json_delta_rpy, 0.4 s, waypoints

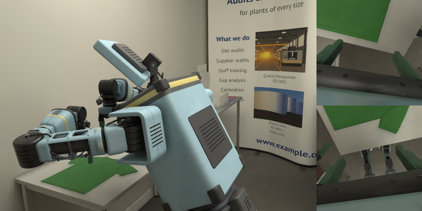R 365 4 257, 0 0 -100, 0 -100 0, 110. L 444 143 158, 5 -4 -100, -100 -2 -5, 110. Base. Camera -468 976 616, 50 -85 -19, -87 -50 -4

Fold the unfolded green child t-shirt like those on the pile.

{"right": {"position": {"x": 0.1, "y": -0.1, "z": 0.0}}, "left": {"position": {"x": -11.6, "y": 6.3, "z": 2.2}, "rotation": {"roll": 2.5, "pitch": 3.1, "yaw": -0.4}}, "base": {"forward": 0.0, "left": -0.1, "turn_left": 0.0}}
